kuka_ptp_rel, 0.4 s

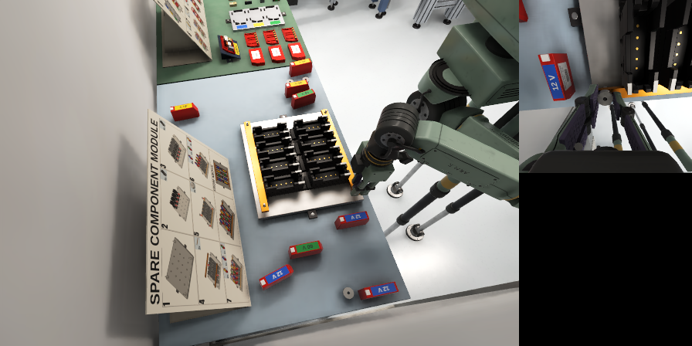R joints -101 102 63 131 63 101 150, 493 168 927, 0 0 -100, -10 -99 0, 24. Torso joints 577. Base. Camera 805 451 1596, -8 -48 -87, -98 19 -2

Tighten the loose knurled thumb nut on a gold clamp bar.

PTP_REL {A1 -0.28, A2 0.37, A3 0.16, A4 -0.11, A5 -0.15, A6 -0.31, A7 -1.93}
GRIP(37.6)
